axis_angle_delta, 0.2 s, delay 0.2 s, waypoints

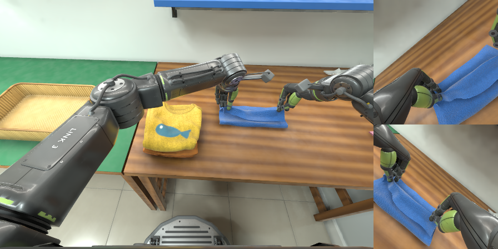R 505 -346 64, 0 10 -100, 100 9 1, 0, tips 12 50 120, 21 44 123, 5 57 127, -12 47 121, -28 49 109. L 548 -169 38, -15 -7 -99, -97 19 13, 0, tips 15 -39 125, 21 -54 127, 1 -50 125, -12 -47 122, -27 -49 109. Base. Head 0 52. Camera 98 -3 486, 62 0 -78, 0 -100 0

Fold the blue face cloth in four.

right position: -0.4 -0.1 -0.7; thumb: 0.8 2.8 -1.9; index: -0.3 -1.8 -1.0; middle: 0.0 -1.6 -0.8; ring: 0.0 0.0 0.0; little: 0.0 0.0 0.0
left position: -1.0 0.0 0.9; thumb: 0.6 -4.4 -2.6; index: -0.2 2.8 -1.4; middle: 0.3 1.0 -0.6; ring: 0.0 0.0 0.0; little: 0.0 -0.1 0.0
base: -0.1 0.1 0.0
head: 0.1 0.0
